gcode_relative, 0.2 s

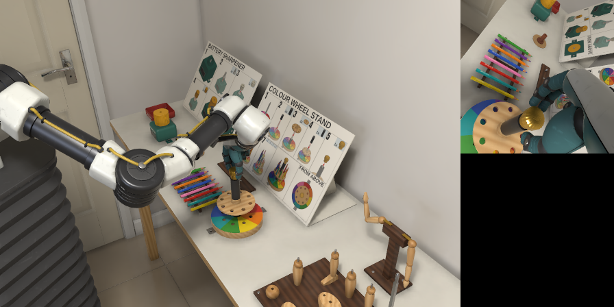R 420 -486 989, 0 0 -100, 61 79 0, 35, tips 15 22 124, 24 72 125, 6 72 125, -10 40 66, -21 39 59. Base. Camera -478 -1055 1746, 70 45 -55, 52 -86 -5

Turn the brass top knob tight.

G91 G1 X1.8 Y0.4 Z0.0 A0.3 B-0.2 C18.3 S30.7
M100 (thumb) 0.0 -0.7 0.0
M100 (index) 0.2 -0.1 0.1
M100 (middle) 0.0 -1.0 0.0
M100 (ring) 0.0 0.2 1.4
M100 (little) -0.2 0.0 0.9
